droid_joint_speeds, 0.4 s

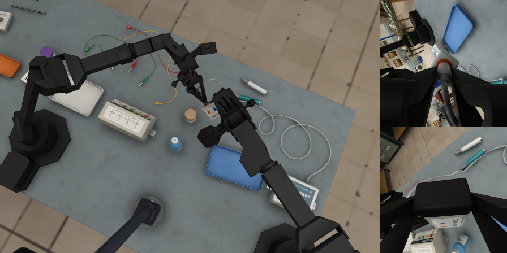R joints 56 3 91 -21 52 -89, 381 -99 243, 54 30 -78, -30 -80 -52, 58. L joints 41 33 63 60 73 -22, 375 -24 210, -36 -78 -51, 58 24 -78, 15. Camera 45 -130 1106, 25 12 -96, 43 -90 0

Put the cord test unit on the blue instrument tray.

[0.00, 0.00, 0.00, 0.01, -0.02, 0.00, 0.28, 0.00, 0.04, -0.02, 0.06, 0.04, -0.11, 0.94]
